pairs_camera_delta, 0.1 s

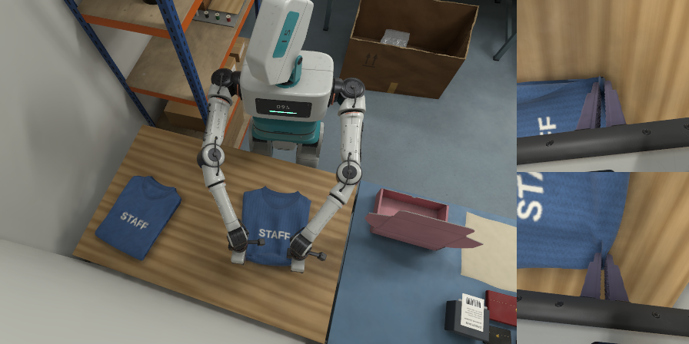R -64 363 1343, 4 51 86, -15 85 -50, 7. L 160 386 1317, 4 51 86, -15 86 -50, 8. Base. Camera 1397, -6 -41 -91

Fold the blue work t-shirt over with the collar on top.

R: position x=-2 y=+5 z=-3 rotation rx=-1.1 ry=-0.1 rz=+0.1 grip=+23 | L: position x=-1 y=+6 z=-3 rotation rx=-1.1 ry=-0.1 rz=+0.1 grip=+22 | base forward=+0 left=+0 turn_left=+0.0
